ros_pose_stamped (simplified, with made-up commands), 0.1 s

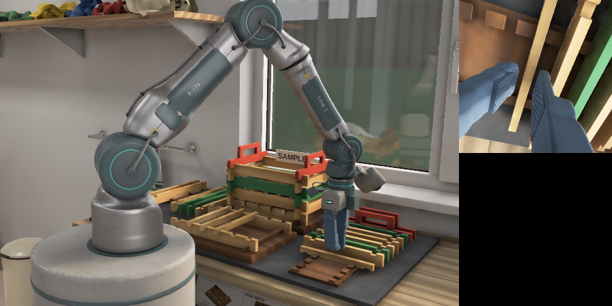R 546 -121 64, 1 1 -100, 94 33 1, 21. Base. Camera -356 -987 526, 54 82 -18, 84 -55 1
pose: {position: {x: 0.5465, y: -0.1214, z: 0.0637}, orientation: {x: 0.579, y: 0.815, z: 0.006, w: 0.002}}
gripper: {position: 0.0207}
base: {forward: 0.0000, left: 0.0000, turn_left: 0.000}

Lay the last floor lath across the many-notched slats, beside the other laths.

pose: {position: {x: 0.5470, y: -0.1222, z: 0.0366}, orientation: {x: 0.579, y: 0.816, z: 0.007, w: 0.002}}
base: {forward: 0.0002, left: 0.0001, turn_left: 0.000}
